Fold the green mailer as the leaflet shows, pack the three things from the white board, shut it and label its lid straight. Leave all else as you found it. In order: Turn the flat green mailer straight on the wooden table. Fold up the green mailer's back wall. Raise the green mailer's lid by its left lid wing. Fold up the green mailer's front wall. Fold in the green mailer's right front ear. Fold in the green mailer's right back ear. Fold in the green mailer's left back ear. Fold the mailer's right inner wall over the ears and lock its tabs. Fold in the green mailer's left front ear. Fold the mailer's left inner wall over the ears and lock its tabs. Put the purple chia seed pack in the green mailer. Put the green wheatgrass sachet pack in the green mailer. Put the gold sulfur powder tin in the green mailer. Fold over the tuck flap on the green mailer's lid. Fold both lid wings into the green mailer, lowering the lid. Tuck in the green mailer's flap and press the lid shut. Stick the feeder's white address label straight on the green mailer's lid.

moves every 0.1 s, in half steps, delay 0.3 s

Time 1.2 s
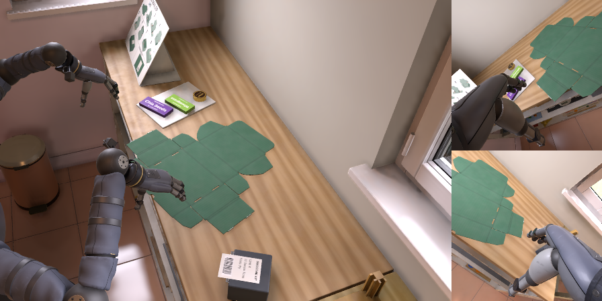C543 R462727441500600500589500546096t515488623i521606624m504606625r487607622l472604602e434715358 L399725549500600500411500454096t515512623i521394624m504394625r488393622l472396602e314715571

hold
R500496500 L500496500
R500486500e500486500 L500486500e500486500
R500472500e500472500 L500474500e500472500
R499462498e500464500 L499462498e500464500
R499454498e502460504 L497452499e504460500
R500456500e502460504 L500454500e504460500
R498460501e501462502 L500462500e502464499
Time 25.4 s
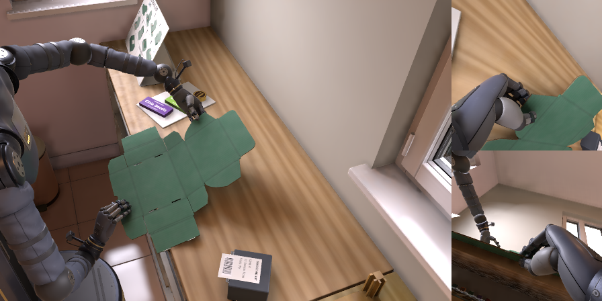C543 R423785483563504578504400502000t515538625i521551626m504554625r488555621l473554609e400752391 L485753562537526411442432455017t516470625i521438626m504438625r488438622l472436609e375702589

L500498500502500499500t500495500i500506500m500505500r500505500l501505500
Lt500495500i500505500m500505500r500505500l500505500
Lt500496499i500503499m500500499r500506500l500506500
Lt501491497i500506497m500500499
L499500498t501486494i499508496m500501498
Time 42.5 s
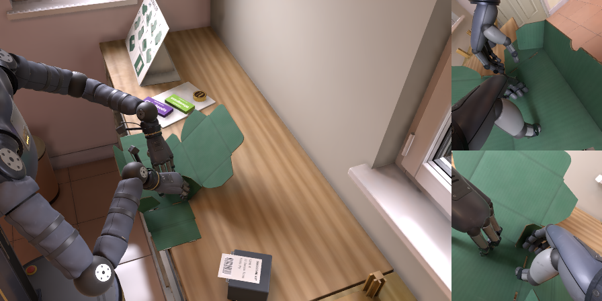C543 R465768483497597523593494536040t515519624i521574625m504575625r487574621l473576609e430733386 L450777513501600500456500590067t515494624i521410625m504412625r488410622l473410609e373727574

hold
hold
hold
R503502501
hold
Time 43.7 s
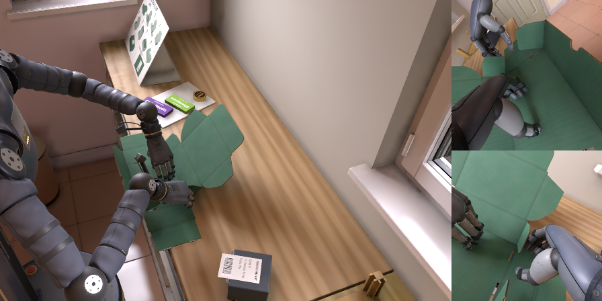C543 R469766475490595528593499537040t515519624i521574625m503575625r487574621l473576609e429726374 L450777513501600500456500590067t515494624i521410625m504413625r488410622l473410609e373727574

R487458501488450483500r500506500 L491468519492474501500t500503500l499497499
R486478526489444490500 L483478534488460503500m500498500r500498500l500498499
R482488548490442493500 L477486555486446504500
R477492561490440493500 L471490571484440503500
R472494563488438492500 L468490578484440503500
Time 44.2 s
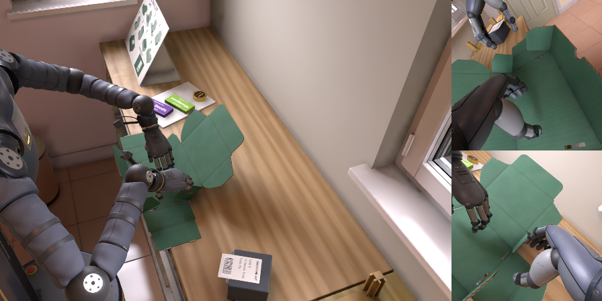C543 R466752473497599515569491571064t515507624i521587625m504587625r487587621l473589609e435715369 L447771518499600495440503580074t515497624i521408625m504409625r488408622l472407608e367726579

R473498561490438493500 L466494579484440503500
R476504557491438495500 L469498576484440503500
R477518556493438494500 L473500572485440505500
R478534554496440495500 L479500569483440506500
R483548541497444497500 L483500569482440504500
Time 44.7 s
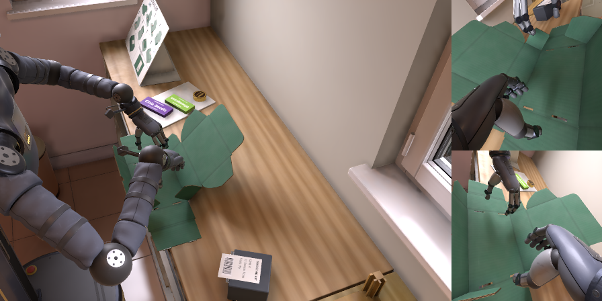C543 R459751489497600504518497598065t515507624i521587625m504587625r487587621l473589609e445714385 L439768538504598480406510533074t515498624i521408625m504408625r488408622l473409609e342723588

R488558527497450497500 L486502570484442503500
R495576513498470496500 L490500560488450503500
R499588503 L494500545491460504500
R499578498 L498502525495478502500
R501556497e490516502 L499502507498492501500
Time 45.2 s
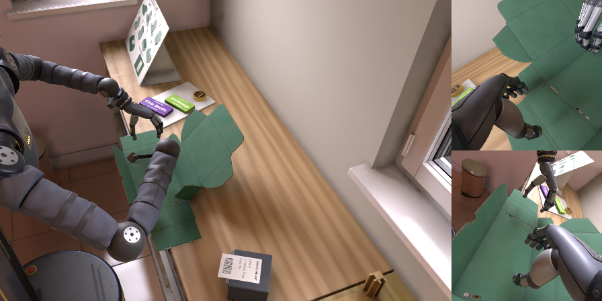C543 R455763499499600499473500596065t515507624i521587625m504587625r487587621l473589609e448716399 L435768555513595471402508483074t515498624i521408625m504408625r488408622l473409609e329721589

R502536499
R499528498
R500530496498500501500
hold
Rm500503501
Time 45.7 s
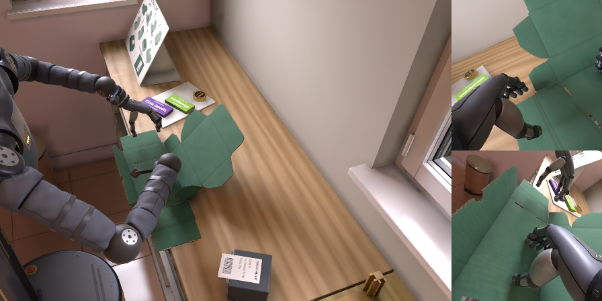C543 R455777499501600501471500596065t515506624i521586625m504585625r487587621l473589609e445722401 L434768559516594469405506469074t515498624i521408625m504408625r488408622l473409609e326722589

Rm500504501
Ri500502501
Rt500502501m500505501
Ri501503500 L506502504
Rt499503500i500503500m500505501 L508502503
R500530496t499503500
